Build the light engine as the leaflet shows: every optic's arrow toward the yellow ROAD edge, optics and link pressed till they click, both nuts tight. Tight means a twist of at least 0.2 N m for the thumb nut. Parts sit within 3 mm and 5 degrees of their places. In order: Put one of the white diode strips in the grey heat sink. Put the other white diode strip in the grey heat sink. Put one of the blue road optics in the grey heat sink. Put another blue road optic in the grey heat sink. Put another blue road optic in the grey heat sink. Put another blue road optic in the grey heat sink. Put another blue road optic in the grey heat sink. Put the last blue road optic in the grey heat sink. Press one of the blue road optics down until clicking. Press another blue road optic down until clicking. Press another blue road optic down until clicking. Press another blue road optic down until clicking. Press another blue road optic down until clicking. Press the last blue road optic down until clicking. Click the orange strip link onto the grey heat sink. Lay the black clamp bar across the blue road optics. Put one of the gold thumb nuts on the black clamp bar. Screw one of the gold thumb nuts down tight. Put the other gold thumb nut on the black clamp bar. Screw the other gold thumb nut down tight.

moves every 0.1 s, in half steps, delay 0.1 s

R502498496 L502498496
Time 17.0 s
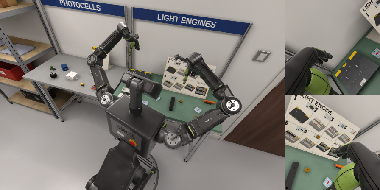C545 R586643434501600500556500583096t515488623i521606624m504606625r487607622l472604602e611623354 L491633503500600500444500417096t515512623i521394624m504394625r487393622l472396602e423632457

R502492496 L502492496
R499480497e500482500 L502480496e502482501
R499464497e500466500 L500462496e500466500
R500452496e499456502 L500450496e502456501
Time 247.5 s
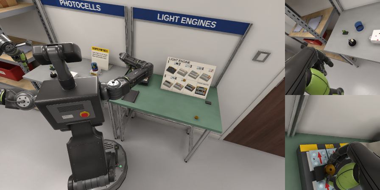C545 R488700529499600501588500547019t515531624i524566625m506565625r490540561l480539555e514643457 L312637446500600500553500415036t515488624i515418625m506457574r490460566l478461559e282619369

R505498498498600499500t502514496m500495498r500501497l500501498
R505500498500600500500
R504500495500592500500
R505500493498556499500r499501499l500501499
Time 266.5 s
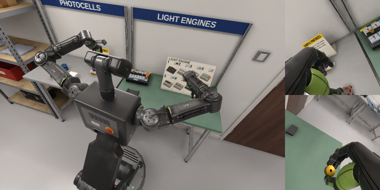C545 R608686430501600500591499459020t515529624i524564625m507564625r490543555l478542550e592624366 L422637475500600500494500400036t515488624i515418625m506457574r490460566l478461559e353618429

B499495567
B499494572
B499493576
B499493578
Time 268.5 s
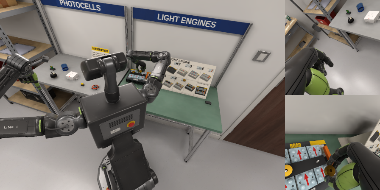C545 R505687514501600501589499546020t515529624i524564625m507564625r490543555l478542550e545624461 L355637396500600500574500433036t515488624i515418625m506457574r490460566l478461559e347618313

hold
hold
R502498512500476500500
R501500524500452500500
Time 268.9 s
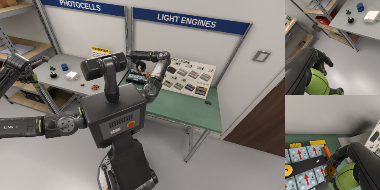C545 R505687514501600501588499548020t515529624i524564625m507564625r490543555l478542550e545624461 L355637396500600500574500433036t515488624i515418625m506457574r490460566l478461559e347618313

R501502529500442500500t501512497m499494498
R501502529500438500500t501513496m499493497
R502500527502436501500t501514496i499494499m499492497e542504479
R502500525502436501500
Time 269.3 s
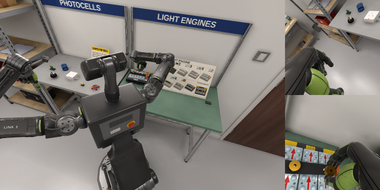C545 R505688521501600500554499584020t515529624i524564625m506564625r490543555l478542550e554625457 L355637396500600500574500433036t515488624i515418625m506457574r490460566l478461559e347618313

R503502523500436500500
R503502519500436500500
R504502517501436503500
R504502515501436503500
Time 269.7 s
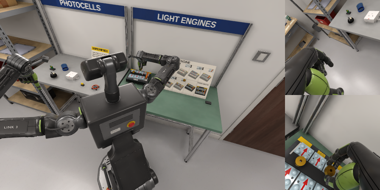C545 R505688526501600500514500599019t515530624i524564626m505563625r490543555l478542550e560627454 L355637396500600500574500433036t515488624i515418625m506457574r490460566l478461559e347618313

R504500510502436501500e525508482
R503500508502436501500e515504489
R504500506500436500500
R507502505500436500500
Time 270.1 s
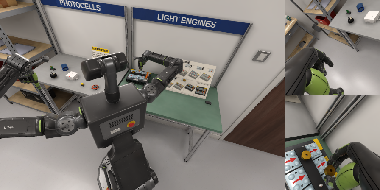C545 R506689529500600500461500592019t515530624i524564626m505563625r490543555l478542550e566630450 L355637396500600500574500433036t515488624i515418625m506457574r490460566l478461559e347618313

R506502501500436500500
R507502499502436501500
R506500496502436501500
R506500492500436500500
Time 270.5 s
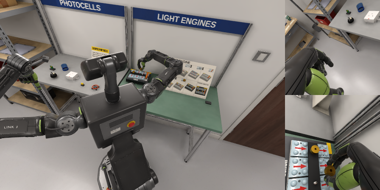C545 R507690529499600500423499563019t515529624i524564626m505563625r490543555l478542550e565633451 L355637396500600500574500433036t515488624i515418625m506457574r490460566l478461559e347618313

R505502487501436498500
R505502487501436498500
R508502486500436500500e460504527
R508504482500436500500
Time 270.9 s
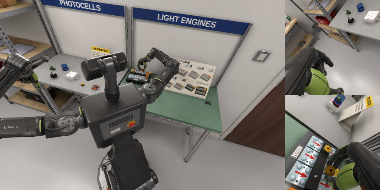C545 R509691527500600500402500520019t515530624i524564626m505563625r490543555l478542550e559636456 L355637397500600500574500433036t515488624i515418625m506457574r490460566l478461559e347619314

R509506480500440500500
R506510481500448500500t500513496i499493498m500493497
R505506489500468500500
R502500494
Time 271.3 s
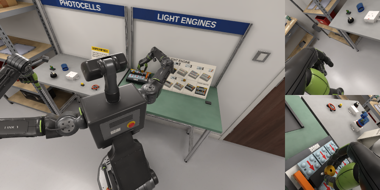C545 R510693524499600500401499484019t515529624i524564625m506563625r490543555l478542550e552638460 L355637397500600500574500433036t515488624i515418625m506457574r490460566l478461559e347619314

hold
hold
R502504496501502498500
R502512496502502496500
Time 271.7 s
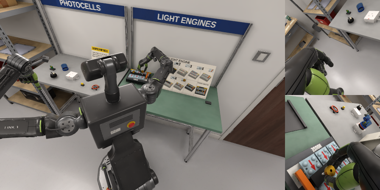C545 R510693523499600500401499483019t514529624i524563625m506563625r490543555l478542550e552638460 L355637396500600500574500433036t515488624i515418625m506457574r490460566l478461559e347619314

R502514496
R502510496
R501508498
R501508498
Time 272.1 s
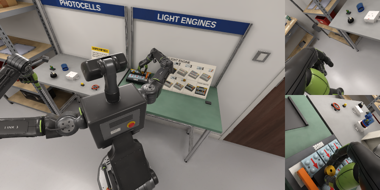C545 R511697523501600500401501484019t514529624i524563625m506563625r490543555l478542550e552639460 L355637396500600500574500433036t515488624i515418625m506457574r490460566l478461559e347619314

R501508498
R501512498
R501506498
hold
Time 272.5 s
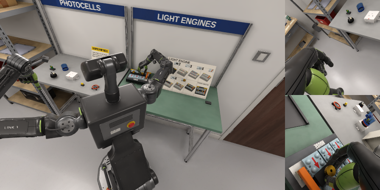C545 R511699523501600500401501484019t514529624i524563625m506563625r490543555l478542550e552640460 L355637396500600500574500433036t515488624i515418625m506457574r490460566l478461559e347619314

hold
R503500499500544500500
R503500499500586500500e580484449
R505498498502592501500
R505500498502584501500e554478456
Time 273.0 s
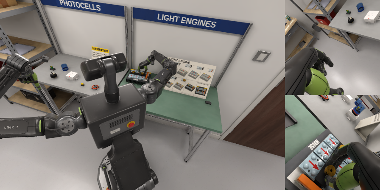C545 R511699523501600500401501515019t514529624i524563625m506563625r490543555l478542550e561638455 L355637396500600500574500433036t515488624i515418625m506457574r490460566l478461559e347619314

R503500499502578501500
R503498499502572501500
R503498499502568501500
R503498499502560501500
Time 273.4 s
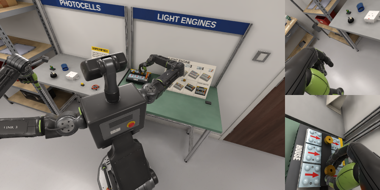C545 R510699523501600500426501567019t514530624i524563625m506564625r490543555l478542550e570635448 L355637396500600500574500433036t515488624i515418625m506457574r490460566l478461559e347618314

R503498499502536501500
Rt503511498m500494498
Rt503512497m500493498
Rt502513497i499493498
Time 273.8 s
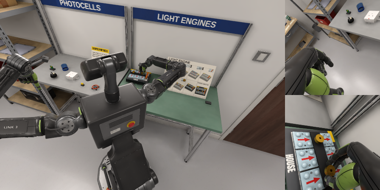C545 R510699523501600500448500585019t514530624i524563625m506564625r490543555l478542550e571634446 L355637396500600500574500433036t515488624i515418625m506457574r490460566l478461559e347618314

R503500497500506500500
R502500496500532500500e502512501
R501502494498556499500
R502502494500570500500e488516512 Le500500500
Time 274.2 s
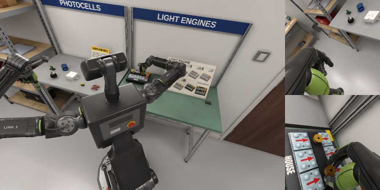C545 R511699523501600500457500590019t515530624i525563625m506563625r490543555l478542550e571635446 L355637396500600500574500433036t515488624i515418625m506457574r490460566l478461559e347618314

R502502496500584500500
R500502496500596500500
R500502496500602500500
R502502496500598500500i498492497
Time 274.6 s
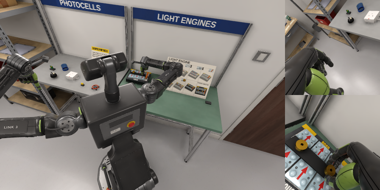C545 R511699523500600501526499596019t515530624i525564625m506564625r490543555l478542550e562637454 L355637396500600500574500433036t515488624i515418625m506457574r490460566l478461559e347618314

R502502496500562500500
R502502496499522497500
hold
hold
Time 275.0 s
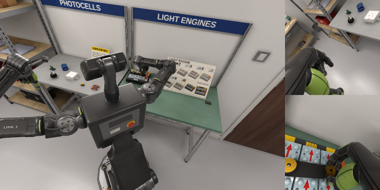C545 R511699523501600501560498580019t514530624i524564625m506564625r490543555l478542550e556637457 L355637396500600500574500433036t515488624i515418625m506457574r490460566l478461559e347618313

R503500497497544501500e464494519
R503500497499588502500
R501500498500604500500
R502500496500604500500t501509498i499494499m500496499e410512533
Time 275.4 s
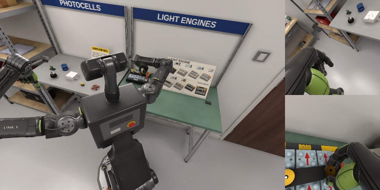C545 R511699523500600501582499557019t515529624i524563625m506563625r490543555l478542550e549637461 L355637396500600500574500433036t515488624i515418625m506457574r490460566l478461559e347618313

R502500496500604500500t502511497m500496498
R502500496500598500500t502512496i498493498m500495498
R502500494500560500500t502514496m500494498
R502500494500520500500
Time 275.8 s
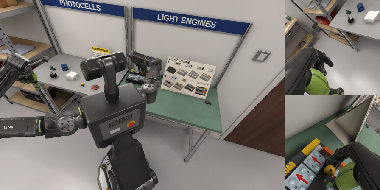C545 R511699523501600501599499483019t515529624i524563625m506563625r490543555l478542550e530640467 L355637396500600500574500433036t515488624i515418625m506457574r490460566l478461559e347618313

Rm500495498
Rt500514496m500496498
Rt500511498i499495499m500497499
R501498498500504500500t500504500i500498500m500499500
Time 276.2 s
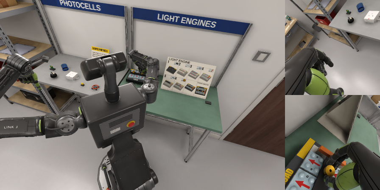C545 R511699523501600501597499474019t516528624i524563625m506561625r490543555l478542550e528641467 L355637396500600500574500433036t515488624i515418625m506457574r490460566l478461559e347619313

R501496498500502500500t500499500i500501500m500501500
R501496498500462500500t500497500i500503500m500503500e530484495
R503496499500416500500t500496500i500504500m500504500
R503496499497396501500t500497500
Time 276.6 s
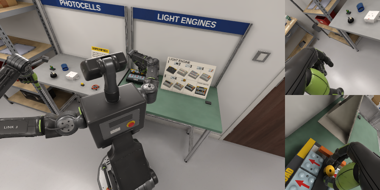C545 R511699523501600501599499483023t516526625i524565625m506563625r490543555l478542550e530640467 L355637396500600500574500433036t515488624i515418625m506457574r490460566l478461559e347619313

R501498498497394501500i500502500m500503500
R501498498500394500500t499500500i500502500m500503500r500499502l500499501e587488465
R501498498500394500500r500498506l501498505
R499498497500394500500r500498504l501497505
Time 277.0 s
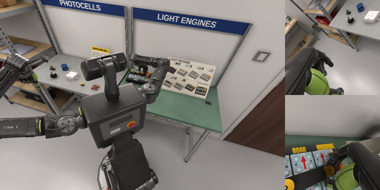C545 R511699523501600500575499566030t516524625i524568625m506568625r490543556l478541551e554636459 L355637396500600500574500433036t515488624i515418625m506457574r490460566l478461559e347618313

R501498498499394502500r500498507l501499506
R501496498499396502500e567502450
R501498498499400502500r500499505l500500503
R500498500499410502500r500500502
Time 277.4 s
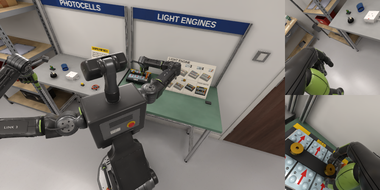C545 R511699522502600500505500600030t515524625i524569625m506569625r490540564l479539558e568637449 L355636396500600500574500433036t515488624i515418625m506457574r490460566l478461559e347618313

R502498501499422502500l500500501
R502496501501428503500
R502496501502430501500
R502496501500432500500
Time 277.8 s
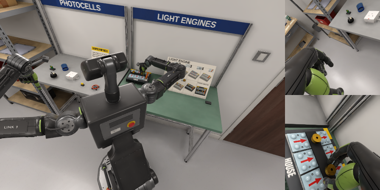C545 R511699523501600500448501586030t515524625i524569625m506569625r490540565l478539559e572638446 L355637397500600500574500433036t515488624i515418625m506457574r490460566l478461559e347618314

R502496501500432500500l501500501
R503498499500428500500r500500501
R498496499500422500500
R498496499500416500500t500507500i500495500m500495500
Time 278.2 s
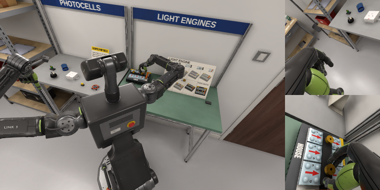C545 R511699523501600500412501547030t515524625i524569625m506569625r490540566l479539560e567640450 L355637396500600500574500433036t515488624i515418625m506457574r490460566l478461559e347618314

R498498499500408500500
R499498497500414500500t500507500i500495500m500495500
R500498496500454500500i499500500m500501500
R500496496500504500500t500507498i499498499m500498499r500500499l500500499
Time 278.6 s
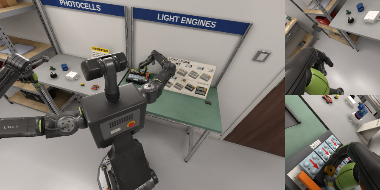C545 R511699523500600501401500488022t516528625i524565626m506565626r490540566l479539560e554643459 L355637397500600500574500433036t515488624i515418625m506457574r490460566l478461559e347618314

R503498497501556498500t500513496i499496499m500496498r500500497l500500497
R503498497500586500500t501516495i499492498m500492497
R502496496502590501500r500500497
R499498497502584501500t502513496r500500497l501501498
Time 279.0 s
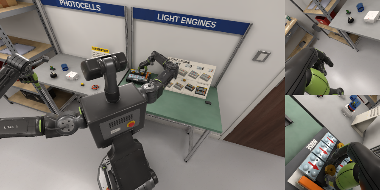C545 R511699523501600500405501531020t515531624i524565626m506566625r490540564l479539557e566641450 L355636396500600500574500433036t515488624i515418625m506457574r490460566l478461559e347618313

R499498497502578501500l501501498
R499496497502574501500r500500497l501501498
R500498496502572501500r500500497l500500498
R502498496502572501500
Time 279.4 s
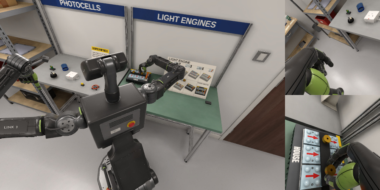C545 R511699523501600500433501574020t515531624i524565625m506565625r490540561l479540555e571640446 L355637396500600500574500433036t515488624i515418625m506457574r490460566l478461559e347618314

R502496496500574500500t503513496r500501497l500500498
R501496498500578500500
R501498498500588500500
R501496498500600500500t501513496r500501498l500501498
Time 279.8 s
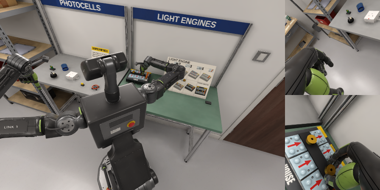C545 R511699523501600500482500598019t516531624i524565626m506565625r490541558l479540553e571640447 L355637397500600500574500433036t515488624i515418625m506457574r490460566l478461559e347618313

R501496498502604501500
R501496498502604501500
R501496498500604500500t500511497m500494498r499502499e417498552
R503496499500604500500t500513497
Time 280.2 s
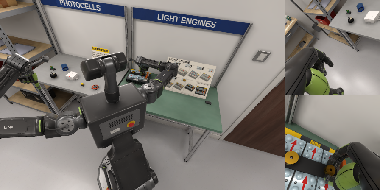C545 R511699523500600501563500578019t517531624i524565626m506564625r490542556l478541551e554641459 L355637396500600500574500433036t515488624i515418625m506457574r490460566l478461559e347618313

R503496499501604498500
R502496496501604498500t500512497i499494498m500496498e410508533
R502496496500602500500t501511497i499496499
R502496496500594500500t501512496i499495498
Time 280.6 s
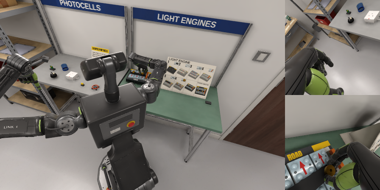C545 R510699523500600501599499511020t516530625i524564625m506564625r490543556l478541551e535643466 L355637397500600500574500433036t515488624i515418625m506457574r490460566l478461559e347618313

R502496494500560500500t501514496i499494498m500495498
Rt501515496i499493498m500494498
R504496495t500514496
hold
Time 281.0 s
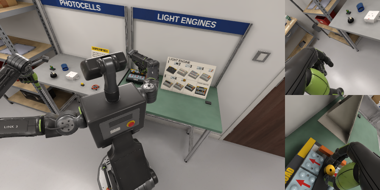C545 R510699523500600501597500474020t517530625i524565625m506564625r490543556l478541551e529644467 L355637397500600500574500433036t515488624i515418625m506457574r490460566l478461559e347619313

R503496497500500500500t500511497i499495499m500496499
R503496497500504500500t500504499i500498499m500499499e490492504
R503498497500502500500t500499500i500501500m500501500e492488503
R503498497500462500500t500497500i500504500m500504500
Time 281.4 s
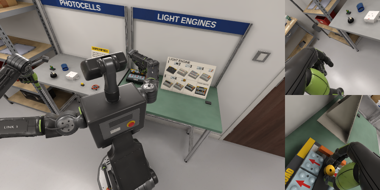C545 R510699523501600500596500472021t517529625i524564625m507564625r490543556l478541551e528643467 L355637396500600500574500433036t515488624i515418625m506457574r490460566l478461559e347618313

R503498497500416500500t500496500i500505500m500505500
R503498497500396500500i500504500
R503498499498394499500i500501500m500502500e586484472
R500498500498394499500t499499500r500498504l500500502
